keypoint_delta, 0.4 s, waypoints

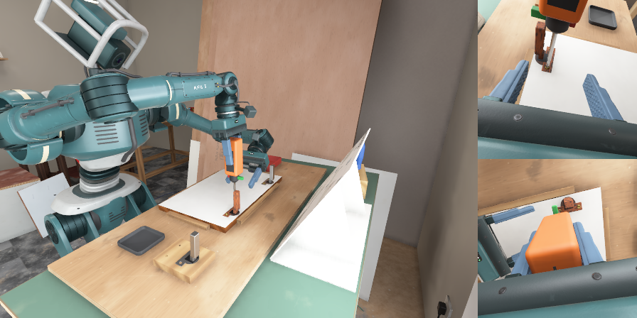R -16 231 698, 11 99 -6, -51 0 -86, 42. L 0 330 754, -43 49 -76, -87 1 50, 74. Base. Camera 430, 0 32 95, 100 1 0

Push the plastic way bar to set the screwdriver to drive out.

R501512500494500493504500509 L501500500500500499500500499 B500500500
